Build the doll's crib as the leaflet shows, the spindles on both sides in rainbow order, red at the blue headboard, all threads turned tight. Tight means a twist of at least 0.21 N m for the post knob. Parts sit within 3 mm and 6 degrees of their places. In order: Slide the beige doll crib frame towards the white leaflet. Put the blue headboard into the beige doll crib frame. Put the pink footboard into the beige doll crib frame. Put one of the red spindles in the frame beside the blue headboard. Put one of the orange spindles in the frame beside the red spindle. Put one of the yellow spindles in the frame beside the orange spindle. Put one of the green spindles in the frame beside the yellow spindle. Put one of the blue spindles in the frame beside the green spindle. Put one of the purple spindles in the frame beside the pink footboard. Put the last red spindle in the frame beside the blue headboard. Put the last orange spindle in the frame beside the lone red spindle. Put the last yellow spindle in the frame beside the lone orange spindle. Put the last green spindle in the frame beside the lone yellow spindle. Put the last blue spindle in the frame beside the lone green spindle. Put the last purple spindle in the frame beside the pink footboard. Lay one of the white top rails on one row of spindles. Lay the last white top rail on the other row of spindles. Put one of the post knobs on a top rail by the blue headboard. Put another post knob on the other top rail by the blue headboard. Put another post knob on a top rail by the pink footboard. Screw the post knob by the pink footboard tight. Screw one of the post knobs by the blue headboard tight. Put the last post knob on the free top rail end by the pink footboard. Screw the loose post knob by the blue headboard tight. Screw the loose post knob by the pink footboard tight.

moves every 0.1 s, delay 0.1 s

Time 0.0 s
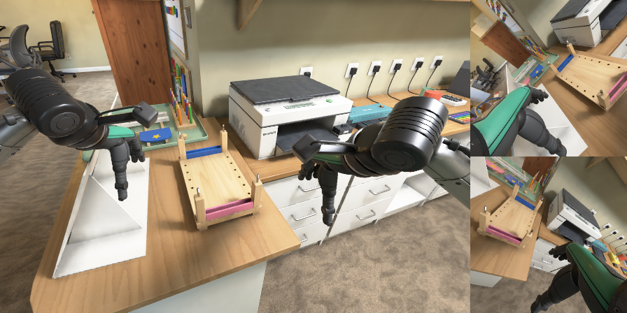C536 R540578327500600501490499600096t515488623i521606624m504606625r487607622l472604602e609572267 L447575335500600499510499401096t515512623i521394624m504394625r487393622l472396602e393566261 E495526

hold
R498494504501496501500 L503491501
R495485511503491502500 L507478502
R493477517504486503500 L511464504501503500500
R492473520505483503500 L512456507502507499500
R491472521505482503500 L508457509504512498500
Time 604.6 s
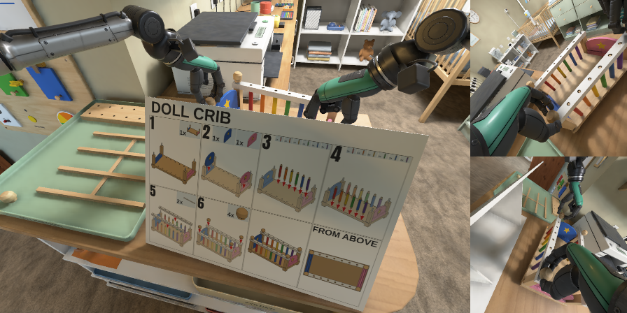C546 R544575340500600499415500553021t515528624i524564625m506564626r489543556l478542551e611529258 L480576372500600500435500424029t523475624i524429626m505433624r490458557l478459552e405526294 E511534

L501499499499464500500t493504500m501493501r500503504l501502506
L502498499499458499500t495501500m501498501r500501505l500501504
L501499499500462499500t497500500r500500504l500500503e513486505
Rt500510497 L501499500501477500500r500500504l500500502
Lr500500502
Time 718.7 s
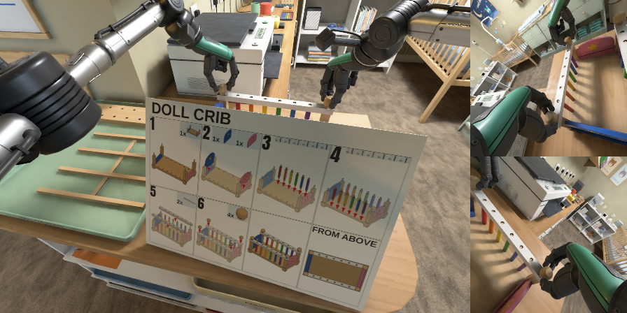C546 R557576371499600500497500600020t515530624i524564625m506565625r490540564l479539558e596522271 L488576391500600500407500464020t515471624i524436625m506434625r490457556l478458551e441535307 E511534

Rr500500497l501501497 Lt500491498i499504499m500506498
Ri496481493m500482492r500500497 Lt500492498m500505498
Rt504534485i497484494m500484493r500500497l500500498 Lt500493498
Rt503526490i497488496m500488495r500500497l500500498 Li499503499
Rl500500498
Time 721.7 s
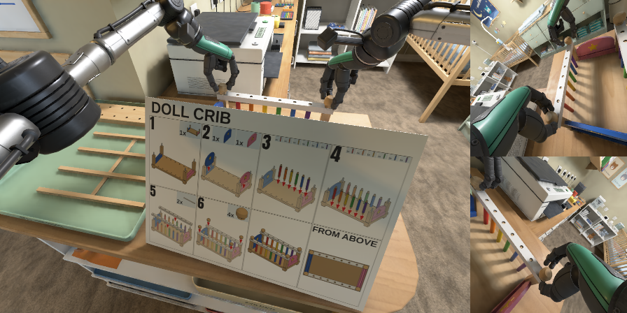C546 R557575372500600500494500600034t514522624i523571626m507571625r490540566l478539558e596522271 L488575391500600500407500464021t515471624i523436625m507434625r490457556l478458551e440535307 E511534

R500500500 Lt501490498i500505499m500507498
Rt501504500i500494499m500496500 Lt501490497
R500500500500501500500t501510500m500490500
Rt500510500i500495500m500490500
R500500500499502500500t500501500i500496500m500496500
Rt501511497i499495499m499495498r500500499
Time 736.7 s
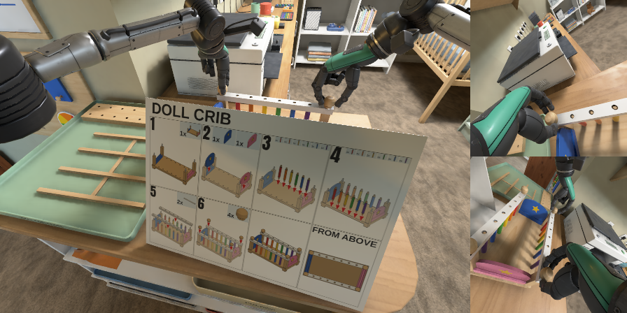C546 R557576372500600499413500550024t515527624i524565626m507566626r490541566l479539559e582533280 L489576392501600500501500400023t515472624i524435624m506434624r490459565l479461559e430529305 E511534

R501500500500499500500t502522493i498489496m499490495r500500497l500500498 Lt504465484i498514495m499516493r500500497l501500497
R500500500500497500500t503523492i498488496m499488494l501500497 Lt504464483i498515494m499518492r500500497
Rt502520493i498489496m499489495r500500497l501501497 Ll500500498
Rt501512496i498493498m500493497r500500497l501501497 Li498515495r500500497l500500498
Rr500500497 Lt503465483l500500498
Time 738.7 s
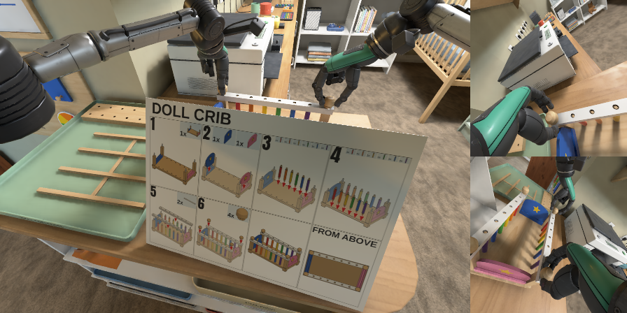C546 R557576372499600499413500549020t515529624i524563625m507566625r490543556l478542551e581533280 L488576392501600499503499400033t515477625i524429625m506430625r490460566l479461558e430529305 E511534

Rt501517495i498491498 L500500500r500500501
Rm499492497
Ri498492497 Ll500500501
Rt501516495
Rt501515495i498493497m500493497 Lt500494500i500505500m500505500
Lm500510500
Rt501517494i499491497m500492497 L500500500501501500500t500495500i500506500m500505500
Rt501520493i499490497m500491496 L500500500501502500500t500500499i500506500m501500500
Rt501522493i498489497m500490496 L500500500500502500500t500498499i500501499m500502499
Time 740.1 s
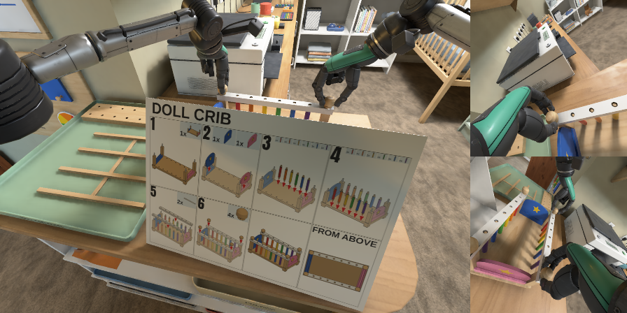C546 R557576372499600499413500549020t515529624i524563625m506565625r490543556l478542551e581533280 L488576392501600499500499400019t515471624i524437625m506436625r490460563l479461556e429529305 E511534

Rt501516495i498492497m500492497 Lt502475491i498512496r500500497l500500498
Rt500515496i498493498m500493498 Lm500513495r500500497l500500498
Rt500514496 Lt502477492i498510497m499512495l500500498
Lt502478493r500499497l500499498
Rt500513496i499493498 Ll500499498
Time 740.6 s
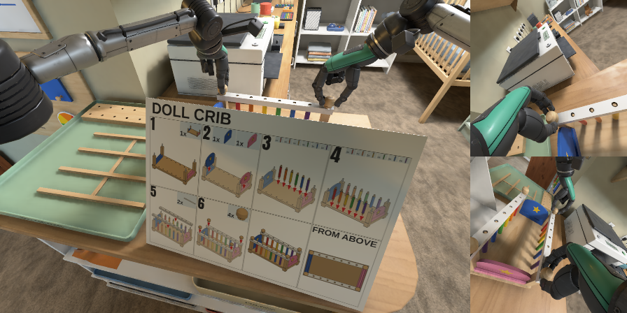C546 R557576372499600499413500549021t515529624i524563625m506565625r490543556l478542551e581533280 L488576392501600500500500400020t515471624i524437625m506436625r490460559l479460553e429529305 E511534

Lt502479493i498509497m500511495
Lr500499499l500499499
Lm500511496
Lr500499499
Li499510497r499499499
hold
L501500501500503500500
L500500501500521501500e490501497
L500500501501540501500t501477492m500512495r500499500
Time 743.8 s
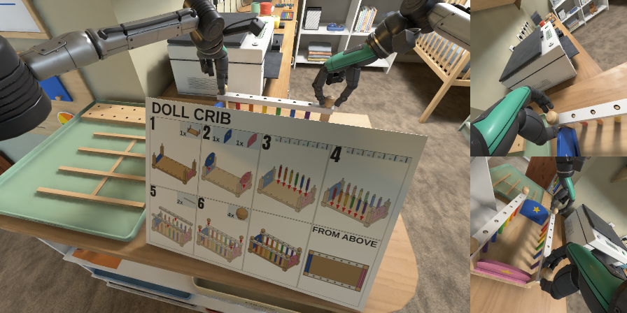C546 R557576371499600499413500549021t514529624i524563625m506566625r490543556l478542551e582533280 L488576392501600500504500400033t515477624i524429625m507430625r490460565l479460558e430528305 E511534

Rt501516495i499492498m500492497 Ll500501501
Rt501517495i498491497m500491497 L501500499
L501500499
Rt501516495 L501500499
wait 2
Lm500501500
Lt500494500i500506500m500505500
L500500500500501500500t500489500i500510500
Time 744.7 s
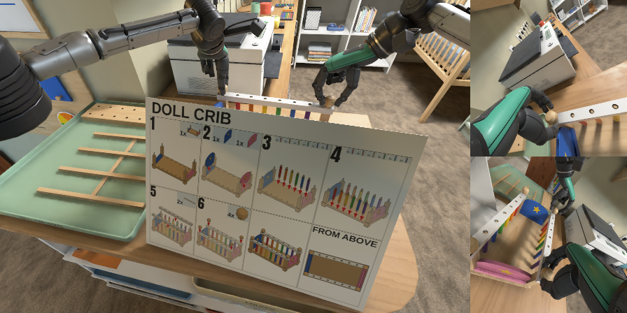C546 R557576371499600499413500549020t515529624i524563625m506566625r490543556l478542551e581533280 L488576391500600500503500400032t515477624i524430625m507430625r490460566l478461560e430528305 E511534

L500500500500502500500i500505500m500505500
L500500500499502500500t500501500m500501500
L500500500499502500500t501487496i498507498m499508497r500500499l501499499
L501500500500502500500t502473489i498514495m499514494r500500497l501500497
Lt503469487i498516494m499515493l501500497
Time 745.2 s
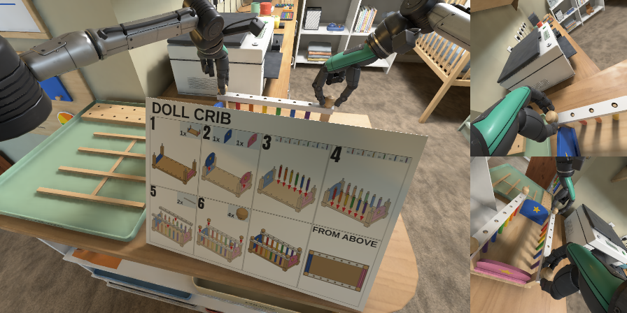C546 R557576371499600499413500549020t515529624i524563625m506566625r490543556l478542551e581533280 L488576391500600500500500400020t516470624i524436625m506435625r490460565l479461558e429528305 E511534

Lr500500497l501500497
Lt503469487i497516495m500516493r500500497l501500497
Lr500500497
Lr500500497l500500498
Lt502470488i497515495r500499497l500500498
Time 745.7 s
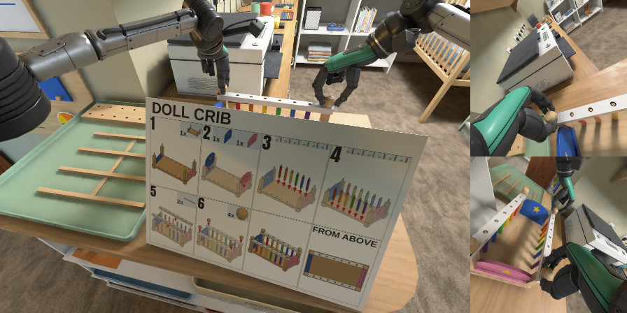C546 R557576371499600499413500549020t515529624i524563625m506566625r490543556l478542551e581533280 L488576391500600500500500400019t516470624i525437625m506435625r490460561l479461554e429528304 E511534

Lt502472489i497514495m500515494l500499498
Lt502473489i497513495m500514494r500499498
Lt502474490l500499499
L499499501i497512496m499513495r500499498l500499499
hold
hold
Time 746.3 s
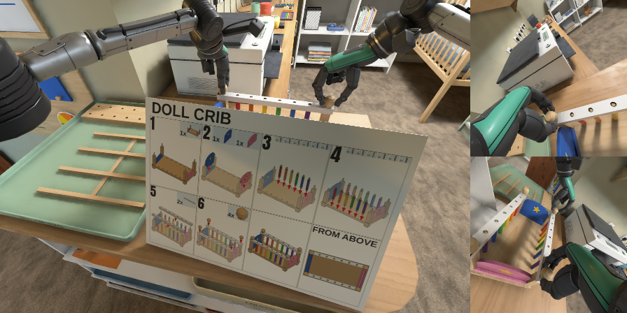C546 R557576371499600499413500549020t515529624i524563625m506566625r490543556l478542551e581533280 L488576391501600500499500400019t515470624i524437625m506435625r490459556l479459551e429528305 E511534

L499499501500499500500t501481494i498509497m500510496r500499500l500499500
Lt500493498i500503499m500503499l500499500
L499499500500498500500t500501500i500499500m500499500r500501500l500501500
L499499500500498500500t500501500r500501500l500501500
L499499500500498500500t500501500i500498500m500498500
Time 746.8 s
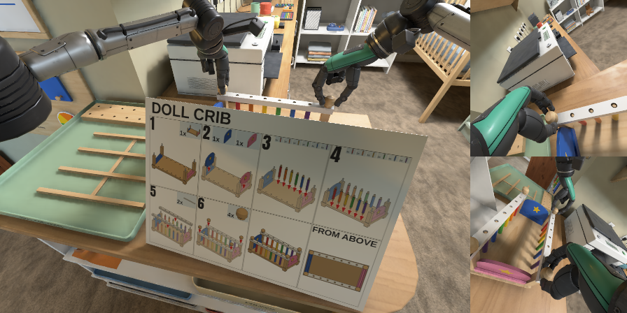C546 R557576371499600499413500549020t515529624i524563625m506566625r490543556l478542551e581533280 L488576391501600500502500400023t515473624i524435626m505434625r491459557l478459551e429528305 E511534

L500500500500498500500t500501500i500498500m500498500
L500500500t500505500i500494500m500494500r500500501l501500501
Lt500505500m501496500r500500504l501502503
L499500500t500503500m501498500r500501503l501501505
Lr500501506
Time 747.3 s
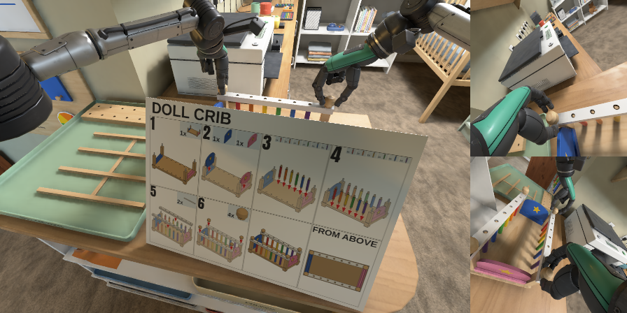C546 R557576371499600499413500549020t515529624i524563625m506566625r490543556l478542551e581533280 L488576392501600500503500400034t515478625i524429626m506429625r491460560l479461554e430528305 E511534

Ll500500502
Lr499500504l500500502
hold
Lr500500502l500500502
Ll500500502
Lt500494500i500506500m500506500
L500500500500501500500t500489500i500511500m500511500
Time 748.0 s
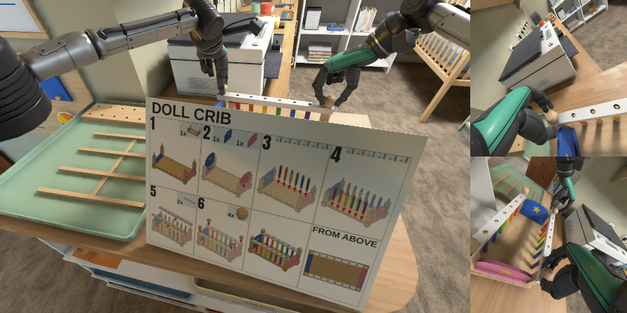C546 R557576371499600499413500549020t515529624i524563625m506566625r490543556l478542551e581533280 L488576392501600500503500400031t515476625i524430626m506430626r490460566l478461559e429528305 E511534

L500500500500502500500t500490498i499505499m500505499r500499499l500500499
Lt502477492i498510496m499509495r500500497l500500498
L500500500500502501500t504466485i497516494m499514492l501500497
Lt504465484i498517494m499516493r500500497
L500499501500501500500t504464483i497518493r500500497l501499498
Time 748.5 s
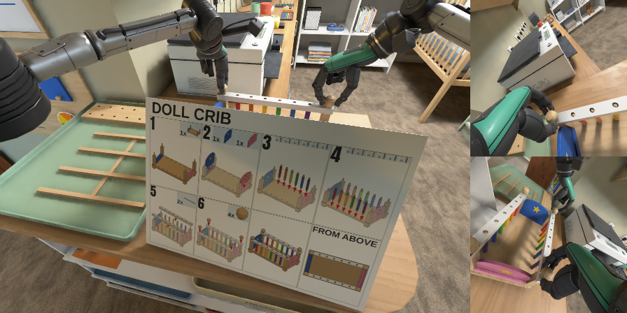C546 R557576372499600499413500549020t515529624i524563625m506566625r490543556l478542551e581533280 L488576391500600500500500400019t515470624i524436625m506436624r490460563l479461557e429528305 E511534

Lm500516493r500500497l501500498
Lr500500497l500500498
Lt504466484m500515493r500500497l500500498
Lt504468485i498517494m499514493l500500498
Lt503469486i498516494m499514494r499499498l500499498
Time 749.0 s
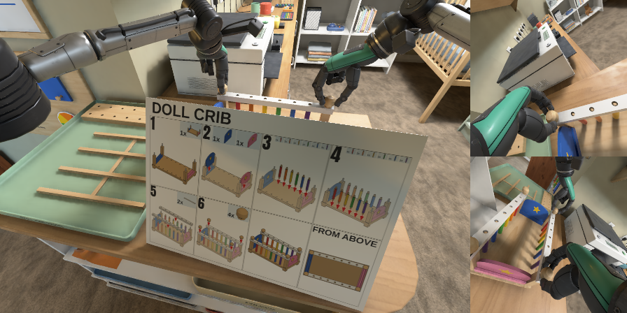C546 R557576372499600499413500549020t515529624i524563625m506566625r490543556l478542551e581533280 L488576391500600500500500400019t515470624i523436625m506436624r490460558l479460553e429528305 E511534

hold
L500499501500504500500t503470487m500513494l500499499
L499499502500521500500i498515495r500499499l500499499e490502498
L499499502501539500500
L498499503501549501500t503469487r500498499
L498500503501549501500
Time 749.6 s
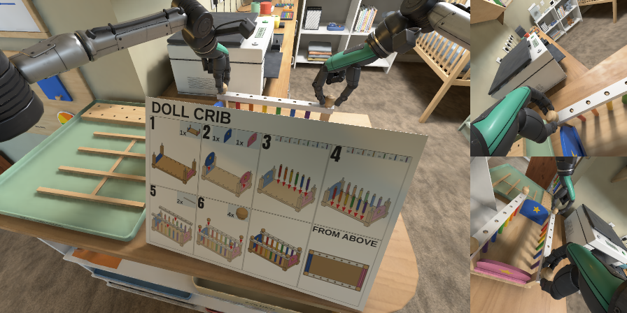C546 R557575371499600499413500549020t514529624i524563625m506566625r490543556l478542551e582533280 L488576391500600499465499406019t516470624i523436625m506436624r490459557l478458551e425531304 E511534

L498500503501534500500
L498500502501516499500
hold
hold
hold
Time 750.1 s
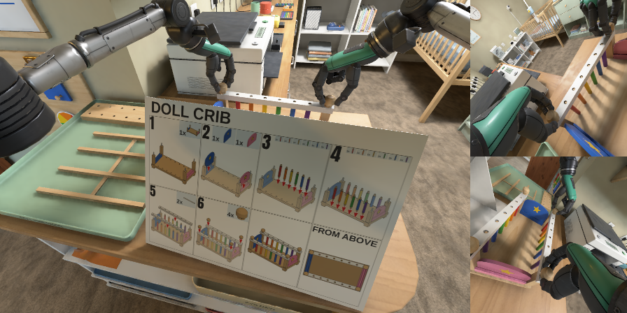C546 R557575371499600499413500549020t514530624i524563625m506566625r490543556l478542551e581533280 L488576392501600500431501427019t517470624i523435625m506436624r490457556l478458551e427534304 E511534

L498500501500499500500t500473489i498514495m499511495
L498500501500498500500t500488497i499506499m500505499
Lt500501500i500499500m501500500
L498500501500498501500t500501500i500499500m500499500
L498500500500498501500t500501500i500499500m500498500
L499499499500495500500t500502500i500499500
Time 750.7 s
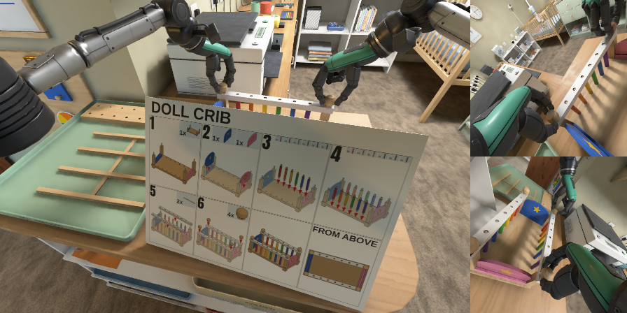C546 R557575371499600499413500549020t514529624i524563625m506566625r490543556l478542551e581533280 L487576392500600500433500425024t517472624i524432626m506434625r490457556l478458551e426534304 E511534

Rt500511497i499494498m500493497 L500499499500480500500t500505500i499497500m500496500e494490498
L501499499499463500500t499505500i499496499m500496500r500501504l500502504
L503498498500452499500l500501503
Rt501512497 L503499498500450499500i500499500r500502507l501502506
L502499498501464499500i501501500
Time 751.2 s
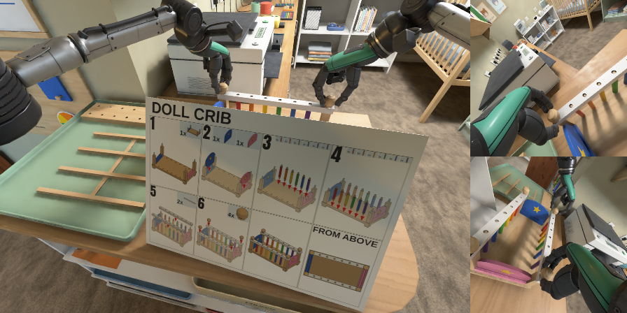C546 R557576371499600499413500549021t514529624i524563625m506566625r490543556l478542551e581533280 L487576392501600500479500402033t516477624i523428625m507430625r490459560l478460554e427528304 E511534

Rt501513497 L501499499500483500500r500501505l501501504
Rt501514496i498493498m500492497 Li500501500r500500502l500500502
Rt501513496 Lr500500501
Rm500493498
hold
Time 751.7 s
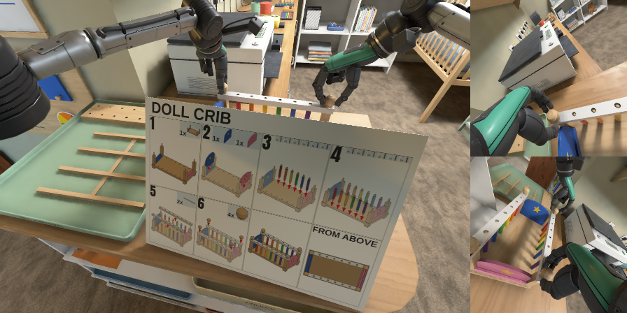C546 R557575371499600499413500549021t514529624i524563625m506566625r490543556l478542551e581533280 L487576392501600500503500400033t516477624i523429625m507430625r490460566l479461559e429528304 E511534

Lm500501500
Lt499494500i500506500m500507500
L500500500500501500500t499490500i500511500m500510500
Lt500493499i500503500m500503499
L500500499500502500500t502482494i499507497m499506496r500499498l500499498
Lt504469486i498514494m499512493r500500497l501500497
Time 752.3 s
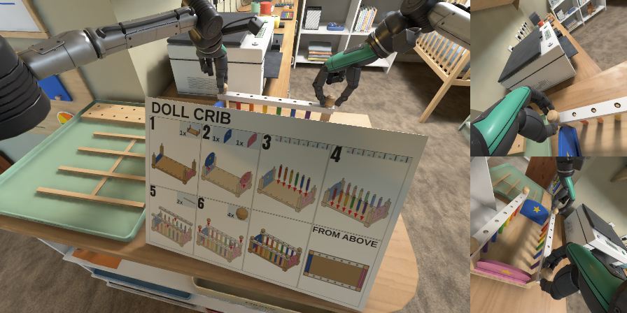C546 R557576371499600499413500549021t514529624i524563625m506566625r490543556l478542551e581533280 L487576392501600500501500400021t515470624i524433625m506436624r490460565l479461559e429528304 E511534

L500499500500502500500t504466484i498518493m499515493r500500497l501500497
Lt504467485i497521493m500516494r500500497l501499498
Lt504467485r500500497l500500498
Lr500500497l500500498
Lt503471487i497517494m499513494r500500497l500500498
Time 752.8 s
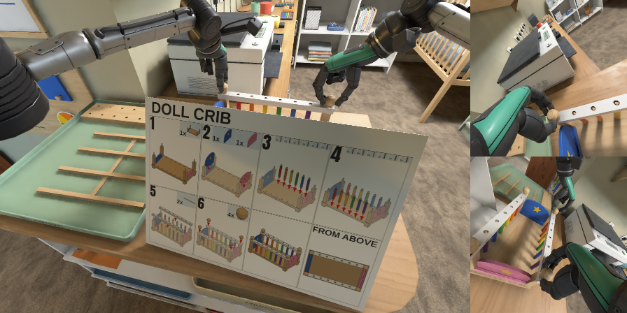C546 R557575371499600499413500549021t514529624i524563625m506565625r490543556l478542551e581533280 L487576392500600500500500400018t515469623i524434625m507437624r490460560l479460554e429528304 E511534

Lt502478492i498514496m499509496r500499497l500499498
Li498513496l500499498
Lr500499498l500499498
L500499499500508500500
L500500500500527500500e488503497
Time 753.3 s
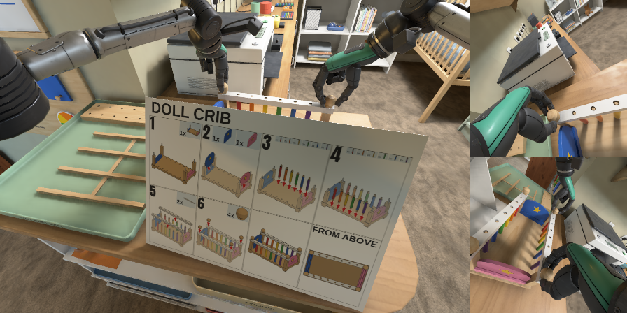C546 R557576371499600499413500549021t514529624i524563625m506565625r490543556l478542551e581533280 L487576392500600500496500400019t515469623i524433625m506437624r490459557l478459551e428528304 E511534

L500500500500543501500i497514496r499499499l500499499
Ri499494498 L499500500501549501500t503473490i497516495m500511496
L499500500501545500500t503470486i497519493m500513494r499498499
L500500499501529499500t503466484i497521492m500515493r500499500
Lt503467484
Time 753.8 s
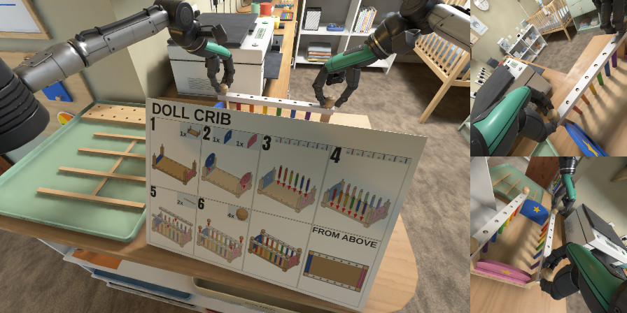C546 R557576372499600499413500549021t514528624i524563625m506565625r490543556l478542551e581533280 L488576392501600501432501427018t516468623i523433625m506438624r490457556l478458551e426534304 E511534

hold
Rt501517495m500492497 L500500499t502468485
Rt501518495i499493499 Lt502469486i498521493m499514494
Lt501471487i498519493m500513494
Ri499493498 Lt500485495i499509497m500506497
Rt501516495 L500500500499499501500t501500500i499500500m501500500
Rt501515496i499494498m499493497 Lt500501500i500499500m500499500
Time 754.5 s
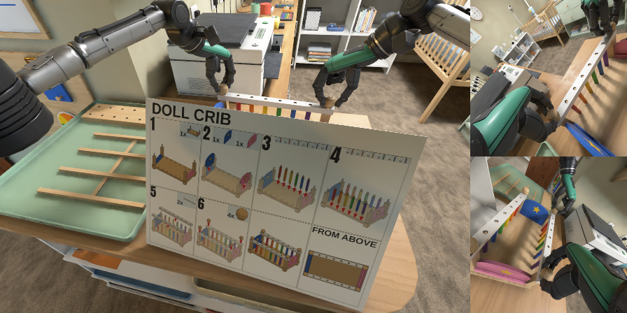C546 R557576372499600499413500549020t514529624i524562625m507565625r490543556l478542551e581533280 L488576392501600500432500426020t516469624i523432625m506437624r490457556l478458551e426534304 E511534

Rt501514496i499495498 L500500499500499500500t500501500i500499500m500498500
L500500499500498500500t500501500i500498500m500498500
Rt501511497i499496499m500495498 L500500500500498500500t500502500i500497500m500497500
Rt501512497m500494498 L501499500500487500500t500507500i500495500m500495500r500501502l500501501
Rt501513497 L501499500500470499500t499505500i501497500m500495501r500502506l501502505e494487498
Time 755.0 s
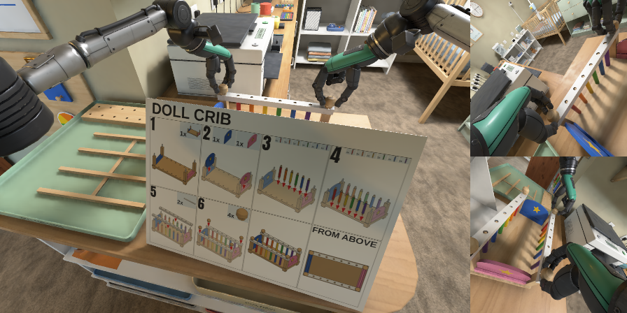C546 R557576372499600499413500549021t514529624i524563625m506565625r490543556l478542551e581533280 L488577392500600500438500422029t516474624i523428625m506433624r490458556l478458551e426533304 E511534

Ri499495499 L501498499500456499500i501501500r500501504l500502504
L502499500500449499500i500503500r500501503l501501506
Rt501512497 L502498500500456499500t500501501r500502503
L502499500500475500500i500501500r500502503l501501504
Rt501511497i499496499m500494498 L500499500r500501503l500500502
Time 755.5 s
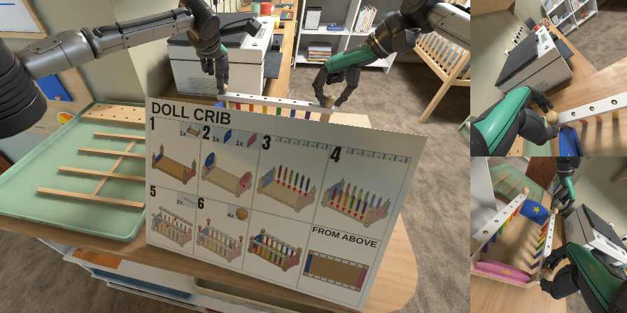C546 R557576372499600499413500549021t514529624i524563625m506566625r490543556l478542551e581533280 L488576392501600500502500400033t515477625i523429625m506429625r490461563l479461559e429527304 E511534

Rt501510497 Lr500500502l500500501
L500499500500500500500
Rm500495498 Lr500499501
L500500500r500499501
Rt501512497m500494498
hold
Ri499495498
L499500499
hold
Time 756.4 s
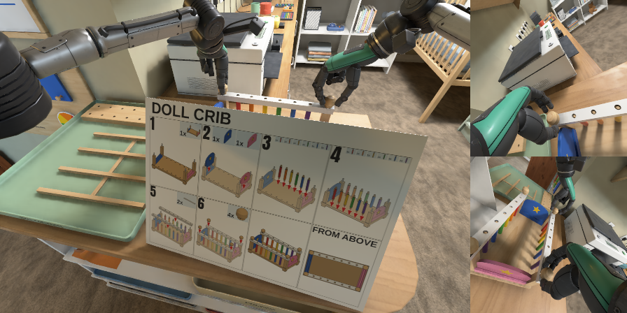C546 R557576372499600499413500549021t514529624i524563625m506566625r490543556l478542551e581533280 L488576392501600500503500400033t515477625i524429625m506429625r490460566l479461560e430527305 E511534

Rt501513497m500493498
Rt502514496i499494498m500493497
L501500500
Lt500497500i500502500m500502500
Ri499494499 Lt500494500i500508500m500508500
L500499500500501500500t500494500i500510500m500505500
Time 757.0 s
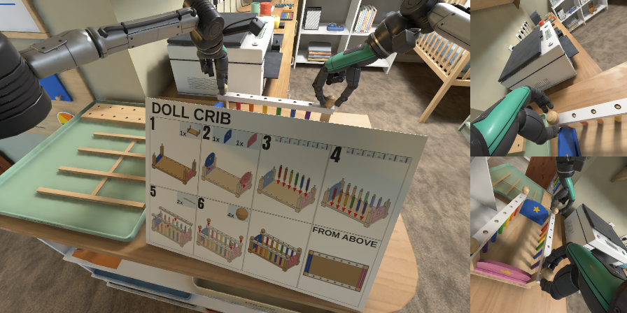C546 R557576372499600499413500549020t514529624i524563625m506566625r490543556l478542551e581533280 L488576392501600500503500400030t515476625i524431625m506431625r490460566l479461560e430527305 E511534

L500499500500502500500t500497500i500505500m500505500
L499500500500502500500t500493498m500502499
L499500499500502500500t502478493i498509497m500509496r500500498l500500498
Rt501512497m500493498 Lt503466486i497516494m500514493r500500497
L500499500500501500500t504464484i497519493m499515493r500500497l501500497
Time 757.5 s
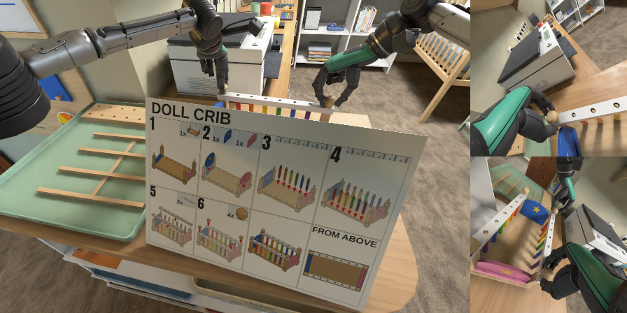C546 R557576372499600499413500549020t514529624i524563625m506566625r490543556l478542551e581533280 L488576392501600500500500400020t516472624i524436626m506437624r490460565l478461558e429527304 E511534

L501499500t502471489i498516494m499512495r500500497
Ri499495498m500494498 Lt501476491i499513495m500509496r500500497l501499498
Rt501511497 L501499499t502477492m501508497r500500497l501499498
Lt501478493i498512496r500500497l500500498
Rt501512497i499495499 L502499498t502476491i497513495m500510496l500500498
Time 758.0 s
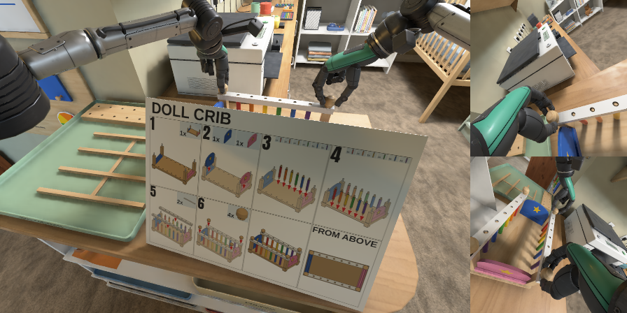C546 R557576371499600499413500549021t514529624i524563625m506566625r490543556l478542551e581533280 L488576392501600500500500400019t516471624i525436625m506437624r490460560l479460555e429527304 E511534

Lt502474490i497514495m500511495r500499497l500500498
Lt502472489i497516495m500512495l500499498
Rt502515496i499494498m500493497 Lt503470488i497517494m500513494l500499498
Rt501513497i499495499m500494498 Li497518494r499499499
Rt501512497 Ll500499499
Lt502470488r500498499
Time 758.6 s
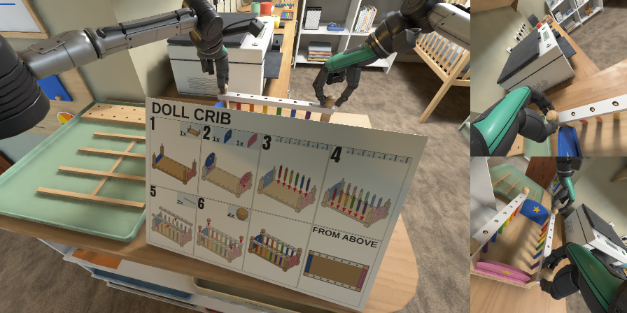C546 R557576371500600499413500549021t514528624i524562625m506565625r490543556l478542551e581533280 L488577392500600500500500400019t516471624i524435625m506437624r490458556l478458551e429527304 E511534

Rt502514496i499495498 L501499499500510500500
Rt502515496i499494498m500493498 L501500500500529500500t502471489i498517494e487504497
L500500500500545500500
L500500500500550501500t501474491i498515495m500511496
L500500500501544500500t500479493i497513496m500508497
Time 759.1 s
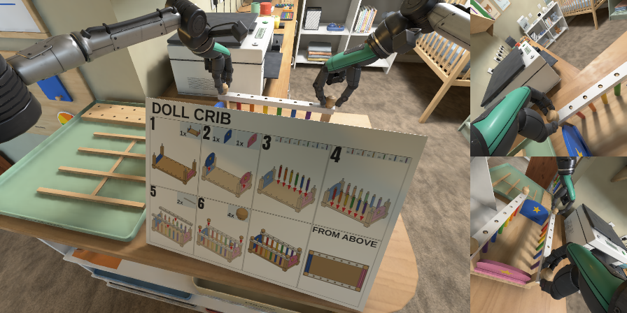C546 R558576371500600499413500549020t515528624i524562625m506565625r490543556l478542551e582533280 L488576392500600499444499417019t519471624i525435625m506438624r490457556l478458551e426531304 E511534

L501500500501527500500t498477492i497515495m500509497
L501500499501511500500t497474490i497516494m500509496
Rt501514496i499496499m500494498 Lt495474490
hold
Lt497476491i498515495
Lt497489497i499507498m500504499
L500500499499499500500t500501500i500499500m500499500
hold
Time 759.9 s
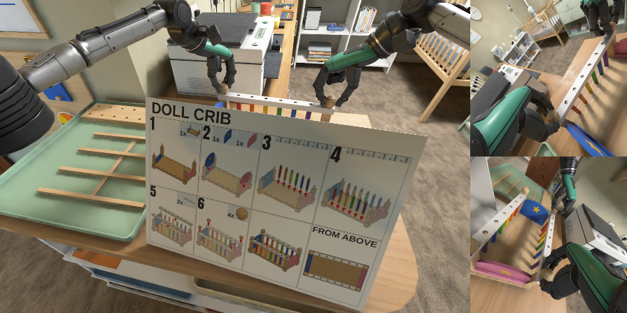C546 R558576371500600499413500549021t514528624i524562625m506565625r490543556l478542551e581533280 L488576392501600500432500427021t520472624i523434625m506438625r490457556l478458551e427533304 E511534

L500500500500498500500t500501500i500498500m500498500
Lt500501500i500498500m500498500
L499500500500498500500t500503500i500496500m500496500
L499500500500485500500t498504500m500494500r500502504l500502504
L500500499500467500500t496503500r500501504l500501503e495487499
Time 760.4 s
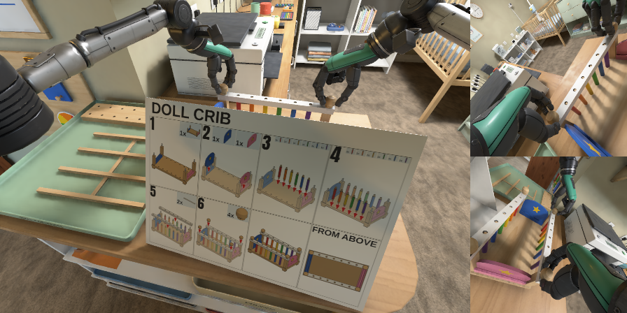C546 R557576372499600499413500549021t514528624i524562625m506565625r490543556l478542551e581533280 L488576392501600500435500424028t520475625i523431625m506434625r490457556l478458551e426533304 E511534

L501499498500455500500r499500505l501502505
L502498498500449499500t497500500m500498501r500501505l500500503
L502498499500458499500r500500503l500500503e518487503
L501499500500477500500r500500502l500500502
Li501500500r500500502
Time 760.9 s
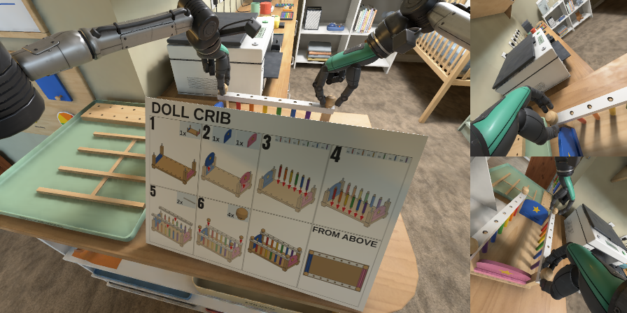C546 R557575371499600499413500549021t514528624i524563625m506565625r490543556l478542551e581533280 L489576391501600500501500400033t515477625i523429625m506429626r490459563l478460557e430526304 E511534

L499500500l500500501
L500500500500500500500l501500501
Lr500501501
hold
Ll500501501
hold
Lt500494500i500505500m501506500
L500499499500501500500
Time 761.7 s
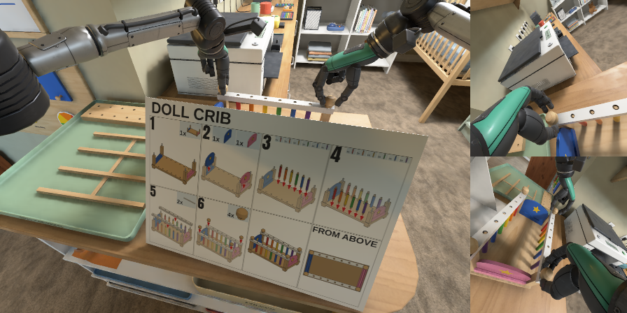C546 R557575371499600499413500549021t514529624i524563625m506565625r490543556l478542551e581533280 L488576391501600500503500400033t515477625i524430625m506429626r490460566l479461560e430526304 E511534

L500499499500502500500t500495500i500506500m500506500
L500499500500502500500t499500500i500506500
L500500500t500498499i500501500m500502499
L500500500500502500500t501483495i498506498m500508496r500500499l500500499
Lt503469488i498512495m499514493r500500497l501500497
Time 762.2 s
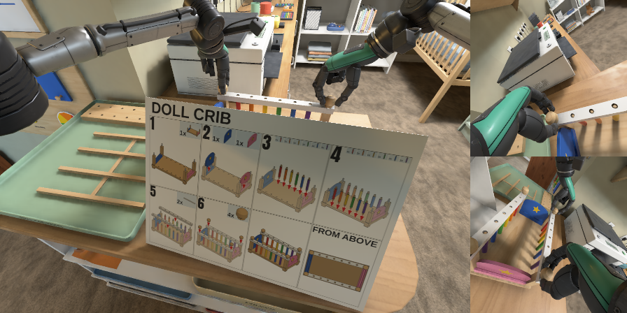C546 R557575371499600499413500549021t514529624i524563625m506565625r490543556l478542551e581533280 L489576391501600500500500400021t515472624i524437625m507435625r490460566l479461559e430526304 E511534

L499499499t504463484i497516494m499518492
Lt504463484i497516494m499518492r500500497l501499497
Lt503470488i498513495m499515493r500500497l501499497
Lt503473490i499512496m499514494r500500497
Lt503472489i498513496m500515494r500500497l500500498
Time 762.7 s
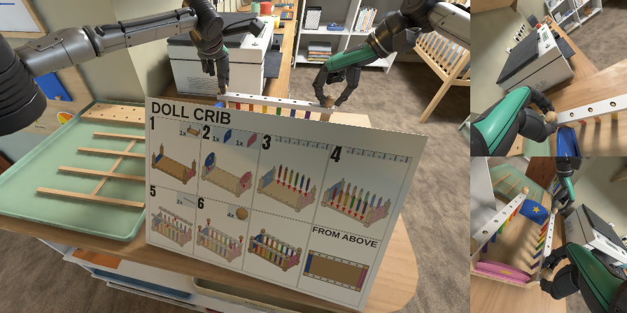C546 R557575371499600499413500549021t514529624i524563625m506566625r490543556l478542551e581533280 L488576391501600500499500400019t515470624i524437625m505435625r490460561l479460555e429526304 E511534

Lt503470488i498513495m500516493r500500497l500500498
L499499500500502500500l500500498
Rt502514496i498494498m500493497 L499500501500517501500t503472489m500515494r500499498l500499498
L499500501500533501500i497512496
L498500501501542500500
